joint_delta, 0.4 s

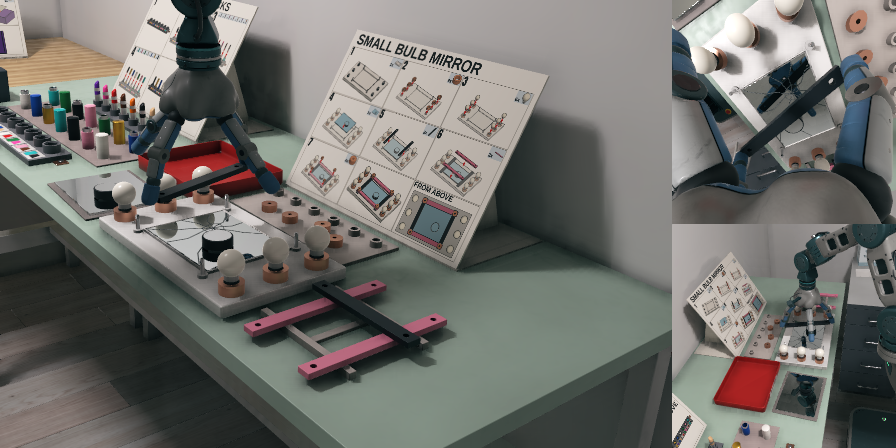R joints -49 82 21 111 0 49 41, 476 -70 108, 0 1 -100, 29 -96 -1, 160, tips 0 -126 136, 98 0 155, 0 127 135, -98 0 154. Torso joints 588. Camera -69 -1047 501, 58 72 -38, 79 -62 4

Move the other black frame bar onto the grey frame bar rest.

R612501552417507533152500t500500500i492500503m500500500r508500503 T499
